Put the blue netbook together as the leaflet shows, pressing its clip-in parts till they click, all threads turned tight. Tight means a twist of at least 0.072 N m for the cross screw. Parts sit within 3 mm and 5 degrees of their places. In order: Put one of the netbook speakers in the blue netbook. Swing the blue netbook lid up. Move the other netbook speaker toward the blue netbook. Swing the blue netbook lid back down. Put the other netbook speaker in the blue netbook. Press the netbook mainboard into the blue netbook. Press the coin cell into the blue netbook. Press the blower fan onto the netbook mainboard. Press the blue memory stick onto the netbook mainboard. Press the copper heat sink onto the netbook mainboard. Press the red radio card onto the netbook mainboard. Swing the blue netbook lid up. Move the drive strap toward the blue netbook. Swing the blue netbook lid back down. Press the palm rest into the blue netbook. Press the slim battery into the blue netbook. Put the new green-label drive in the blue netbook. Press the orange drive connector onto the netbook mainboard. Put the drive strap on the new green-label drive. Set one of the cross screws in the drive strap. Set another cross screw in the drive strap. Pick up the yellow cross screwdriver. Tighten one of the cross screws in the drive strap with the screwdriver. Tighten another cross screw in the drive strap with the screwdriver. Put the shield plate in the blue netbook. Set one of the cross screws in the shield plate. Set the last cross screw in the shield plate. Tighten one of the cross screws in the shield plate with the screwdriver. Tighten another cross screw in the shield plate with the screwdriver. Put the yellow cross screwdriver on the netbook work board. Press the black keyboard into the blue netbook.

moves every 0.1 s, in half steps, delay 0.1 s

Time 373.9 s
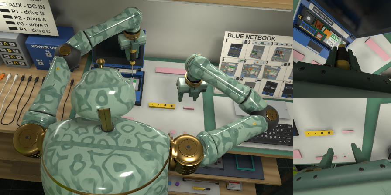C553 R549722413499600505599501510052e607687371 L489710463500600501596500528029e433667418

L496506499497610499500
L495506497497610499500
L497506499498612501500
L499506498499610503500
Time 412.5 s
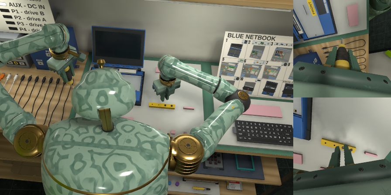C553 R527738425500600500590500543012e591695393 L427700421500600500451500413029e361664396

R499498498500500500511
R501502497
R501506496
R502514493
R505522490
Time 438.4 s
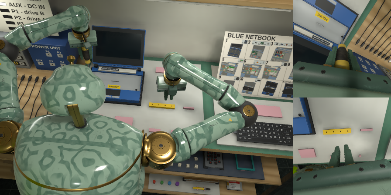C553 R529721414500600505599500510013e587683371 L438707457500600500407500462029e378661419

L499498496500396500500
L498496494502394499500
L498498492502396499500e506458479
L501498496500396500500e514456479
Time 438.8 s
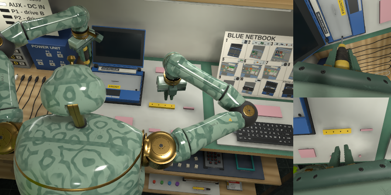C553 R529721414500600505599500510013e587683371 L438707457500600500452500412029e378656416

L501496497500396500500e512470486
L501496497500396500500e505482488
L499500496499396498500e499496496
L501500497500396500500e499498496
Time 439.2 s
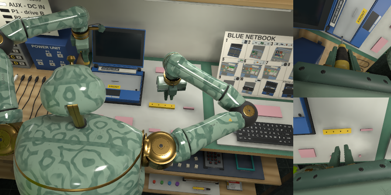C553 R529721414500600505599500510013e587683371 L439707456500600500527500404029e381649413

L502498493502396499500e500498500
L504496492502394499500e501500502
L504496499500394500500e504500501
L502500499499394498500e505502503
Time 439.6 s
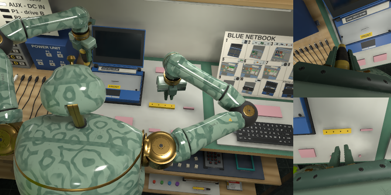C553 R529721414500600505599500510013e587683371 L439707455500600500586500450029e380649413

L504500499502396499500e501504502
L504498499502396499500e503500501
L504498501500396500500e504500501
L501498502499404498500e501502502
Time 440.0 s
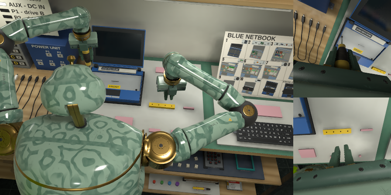C553 R529721414500600505599500510013e587683371 L440707456500600500597500524029e381649413

L501500504500420500500e498506501
L499504498502454499500
L501510497500488500500e494514506
L501506497500530500500
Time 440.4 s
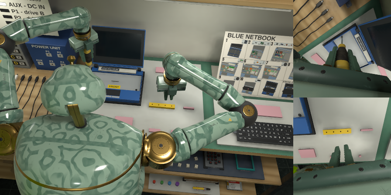C553 R529721414500600505599500510013e587683371 L440708456499600500576500565029e382649413

L499504496499566498500
L499502496499590498500
L497502499497602499500
L496502499497608499500
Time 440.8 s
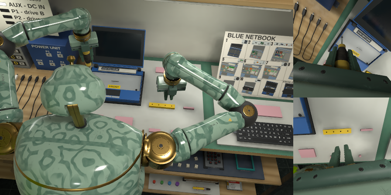C553 R529721414500600505599500510013e587683371 L440708456499600500599501512029e379656417

L496502499497610499500
L497502499498610501500
L497502499498610501500
L496502499498610501500
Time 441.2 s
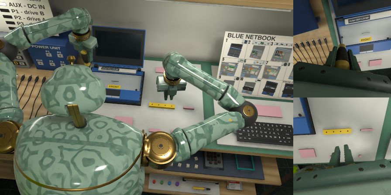C553 R529721414500600505599500510013e587683371 L439708456499600500577500437029e377664420

L496502501498608501500
L496502501498608501500
L494502500500610500500
L494502502500612500500
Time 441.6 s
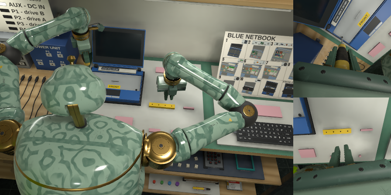C553 R529721414500600505599500510013e587683371 L439708456500600500519500402029e377670421

L496502501501610502500
L501502502501608504500e513518507
L501502502501608504500e509506503
L499502503501610502500e505504503
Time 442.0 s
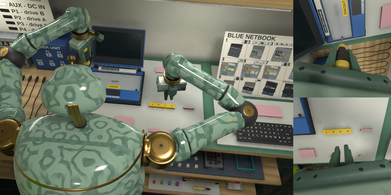C553 R529721414500600505599500510013e587683371 L439708457500600500435500424029e378677423

L499502504501608502500e503502501
L501502504501608502500e504498501
L501502504501608502500e504502501
L503502501503608501500e504504501
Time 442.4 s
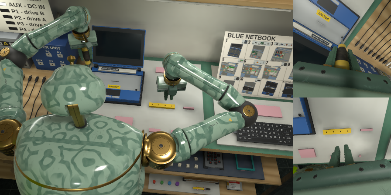C553 R529721414500600505599500510013e587683371 L439708457500600499401500484029e379677423

L503502501503608501500e503506501
L504502499503608501500e500502500
L502502499502606499500e498502501
L502502499502598499500e500500500
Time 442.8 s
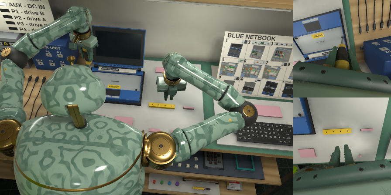C553 R529721414500600505599500510013e587683371 L440708457499600499419500559029e380677424

L502502499502582499500e500498500
L502502499502548499500
L500502500502518499500
hold
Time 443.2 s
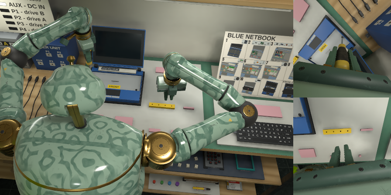C553 R529721414500600505599500510013e587683371 L440708457499600499456500590029e380677424

hold
L501496502502484499500
L501492502502464499500
L499492503502444499500
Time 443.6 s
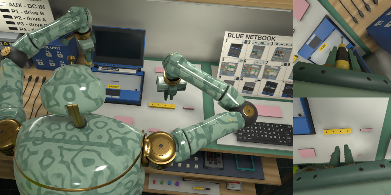C553 R529721414500600505599500510013e587683371 L440708457499600499446501584029e380675423

L498492501504428499500
L496496499502412499500
L498498501500402500500
L498498501500398500500
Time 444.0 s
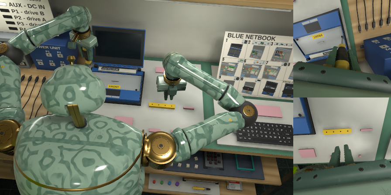C553 R529721414500600505599500510013e587683371 L439707457500600500407500538029e379669421

L497498497502396499500
L495496497502396499500
L496496495502396499500
L499498496500394500500
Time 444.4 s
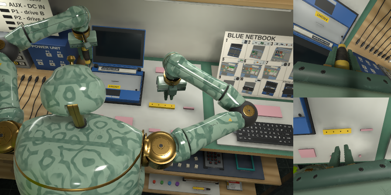C553 R529721414500600505599500510013e587683371 L439707457500600500404500471029e378663419

L497498497499394498500e505456482
L495498497499396498500
L498496492502398499500
L501498496500396500500
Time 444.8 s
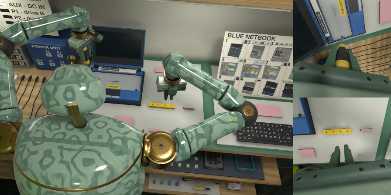C553 R529721414500600505599500510013e587683371 L438707457500600500451500413029e379655416

L501498496500394500500
L501498496500394500500e506486492
L502498493502396499500e501496497
L503498497500396500500e499500498
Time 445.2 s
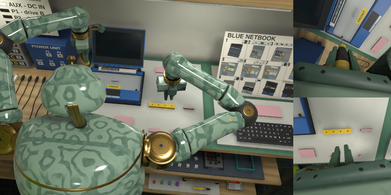C553 R529721414500600505599500510013e587683371 L439707456500600500536500407029e380649413

L503498497500394500500e502498499
L503498497500394500500e503500501
L503498497502396499500e500500500
L503498497502396499500e498504501
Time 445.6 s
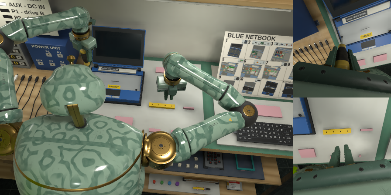C553 R529721414500600505599500510013e587683371 L439707456499600500586500450029e381649413

L501498502499394498500e500502500
L503498501499394498500e501504502
L504498499502398499500e504498501
L501498497502406499500e505498503
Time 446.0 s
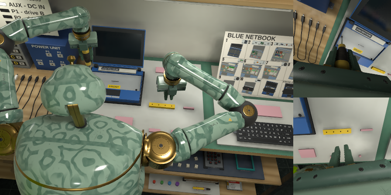C553 R529721414500600505599500510013e587683371 L440707456500600500594500533029e381649413

L503500501500420500500e504500501
L503506501500452500500
L500510500500488500500e494516508
L499506498499530498500
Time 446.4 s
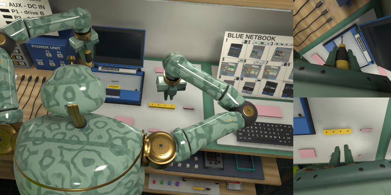C553 R529721414500600505599500510013e587683371 L440708456499600500576501565029e382649413

L499504498499566498500
L497504497499590498500
L497502497499604498500
L496502499497610499500
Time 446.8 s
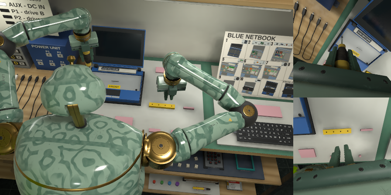C553 R529721414500600505599500510013e587683371 L440708456499600500598501521029e380654416

L497504499498610501500
L497504497500608500500
L497504497500610500500
L496504499498610501500
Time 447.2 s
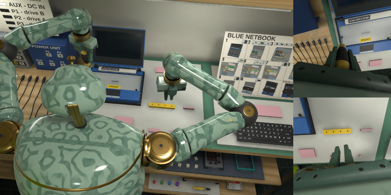C553 R529721414500600505599500510013e587683371 L439708455499600501584501445029e377662419

L497504503496610501500
L496504501498610501500
L497504503498610501500
L497504503498610501500
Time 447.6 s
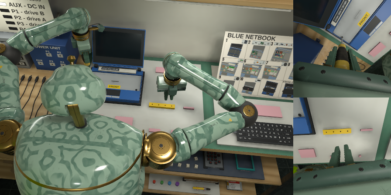C553 R529721414500600505599500510013e587683371 L439708456500600500519500402029e377670421

L496504501500608500500
L497504503500610500500
L499504503501610502500e506516505
L501504502501610502500e504498501
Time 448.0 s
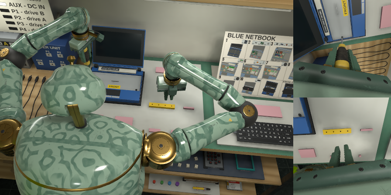C553 R529721414500600505599500510013e587683371 L439708457500600499436500424029e379678423

L501504504501610502500e502498499
L501504504501612502500e504500501
L503504503501612502500e504500501
L502504499503610501500e500502500
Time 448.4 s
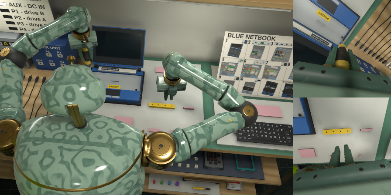C553 R529721414500600505599500510013e587683371 L439708457500600499400500493029e380677423

L500504500502610499500e501502502
L503504501500610500500e501510502
L503504501500608500500e503506501
L502504499502598499500e498506501
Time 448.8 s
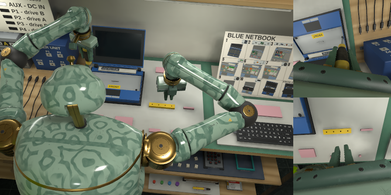C553 R529721414500600505599500510013e587683371 L440708457499600499425500566029e380677424

L502504499502584499500e498506501
L500504500502552499500
L500504500
hold
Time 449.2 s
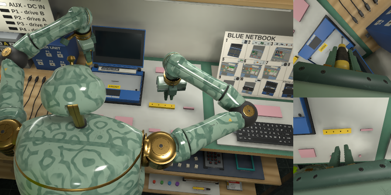C553 R529721414500600505599500510013e587683371 L440708457499600499456500590029e380677424

hold
L501498504500486500500
L501492504500468500500
L499492503502446499500
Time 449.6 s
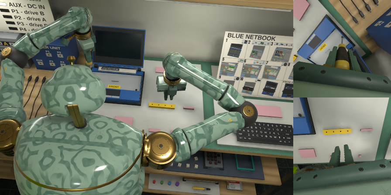C553 R529721414500600505599500510013e587683371 L440708457499600499449501586029e380677424

L496494499504428499500
L496498499502412499500
L496498499502402499500
L497496499502396499500
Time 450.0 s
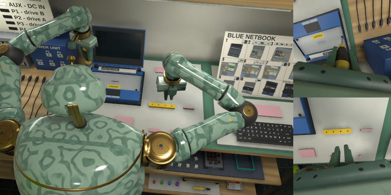C553 R529721414500600505599500510013e587683371 L439708457500600500407500537029e379669422

L497496497502396499500
L497498499500396500500
L497498499500396500500
L497498499500396500500
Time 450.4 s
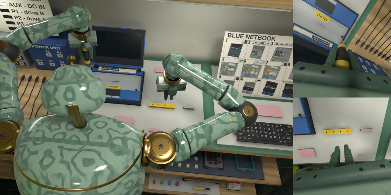C553 R529721414500600505599500510013e587683371 L439708457499600500404499471029e378664420

L498498494502396499500
L498498492502396499500e502458480
L499496496500396500500e508456479
L497496497499396498500
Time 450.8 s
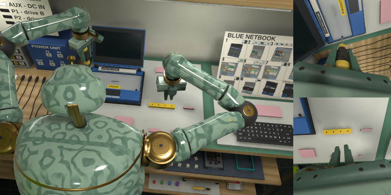C553 R529721414500600505599500510013e587683371 L438707457500600500460500408029e379653415

L500498494502396499500
L500498494502396499500e505482490
L503496497500396500500e503494495
L501498496499396498500e500500500
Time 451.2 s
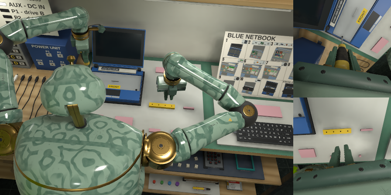C553 R529721414500600505599500510013e587683371 L438707456500600500526500404029e380649413

L503498497500394500500e499500498
L503498497500394500500e502500499
L504500499500396500500e502500499
L503500497502396499500e499504503
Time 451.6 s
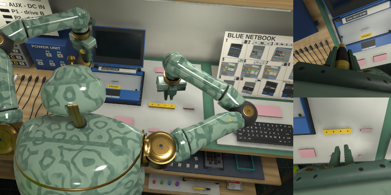C553 R529721414500600505599500510013e587683371 L439707456500600500591500458029e381649413

L503498497502396499500e501502502
L504498499502394499500e503500501
L501498502499396498500e504498501
L501498502499406498500e501502502
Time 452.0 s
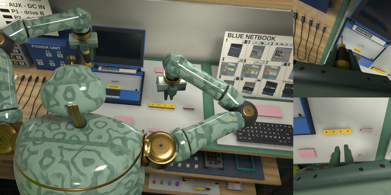C553 R529721414500600505599500510013e587683371 L440707456499600500597501524029e381649413

L503500503500420500500
L499504498502452499500
L499508496502488499500
L499508498500532500500
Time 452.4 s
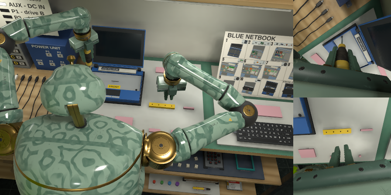C553 R529721414500600505599500510013e587683371 L440708456500600500576500565029e382648413

L502506499498566501500
L499504498498590501500
L497504497499602498500
L495504497499608498500
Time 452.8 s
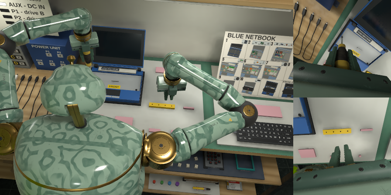C553 R529721414500600505599500510013e587683371 L440708456499600500598501521029e381652415

L496504499497610499500
L494504502497610499500
L498504501498608501500
L496504499500610500500
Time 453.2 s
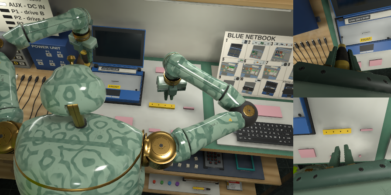C553 R529721414500600505599500510013e587683371 L439708456500600500584500445029e377660418

L496504499500610500500e495550516
L497504503498610501500
L497504503498610501500
L496504501500610500500
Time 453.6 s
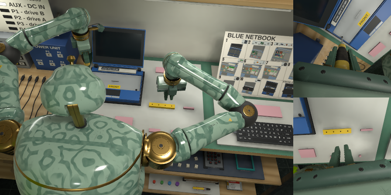C553 R529721414500600505599500510013e587683371 L439708456500600500510500400029e377671422

L496504501500610500500
L501504504499610503500
L501504504499610503500e510516505
L499504503500612500500e501510502
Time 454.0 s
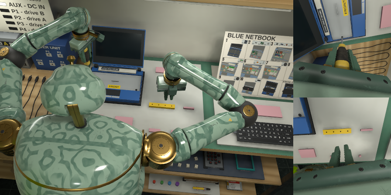C553 R529721414500600505599500510013e587683371 L439708457499600499443499417029e378676423

L501504502500610500500e501512502
L503504501501610502500e505508503
L503504501501610502500e504500501
L501504502500610500500e500502500
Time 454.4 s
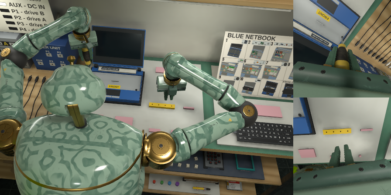C553 R529721414500600505599500510013e587683371 L439708457500600500400500493029e379677424

L501504502500610500500e500502500
L501504502500610500500e503500501
L504504499501608502500e502500499
L501504497502598499500e501506502
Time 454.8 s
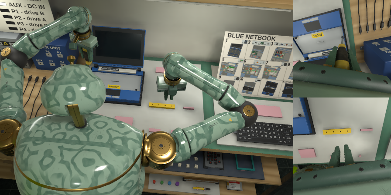C553 R529721414500600505599500510013e587683371 L440708457500600499419501558029e380677424

L502504499500584500500e500500500
L500504500500552500500
L500504500
hold
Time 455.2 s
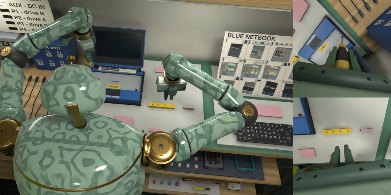C553 R529721414500600505599500510013e587683371 L440708457500600500456500590029e380677424

hold
L498498501502486499500
L498494501502466499500
L498492501502446499500
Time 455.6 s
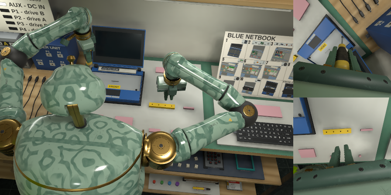C553 R529721414500600505599500510013e587683371 L440708457500600500449500586029e380676423

L498494501502430499500
L499496503500412500500
L496496501500402500500
L495496497502398499500
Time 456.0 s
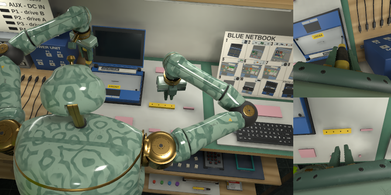C553 R529721414500600505599500510013e587683371 L439708458500600499407500537029e379669421

L497498497502396499500
L497498499500396500500
L497498497500396500500
L496498495502394499500e498458482
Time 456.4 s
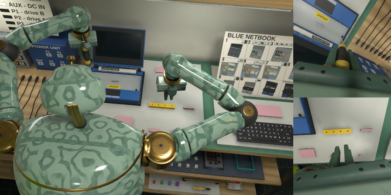C553 R529721414500600505599500510013e587683371 L439708457500600500404500471029e378663419

L498498494502396499500
L499496496500398500500
L497496497499396498500
L497498497499396498500e509462481
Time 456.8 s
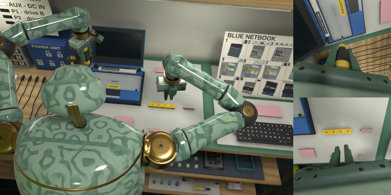C553 R529721414500600505599500510013e587683371 L438708457500600500460500408029e379653415

L501498496500396500500e510472486
L501498496500396500500e506486494
L503498495500396500500e503492495
L501500496500394500500e501496497
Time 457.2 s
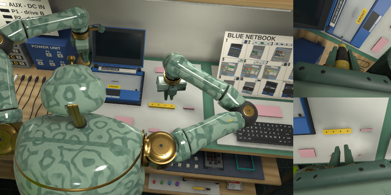C553 R529721414500600505599500510013e587683371 L438708456500600500536500407029e380649413

L503498495502396499500e502498499
L505498494502396499500e500500500
L504498499500396500500e503502501
L504498499500394500500e504500501
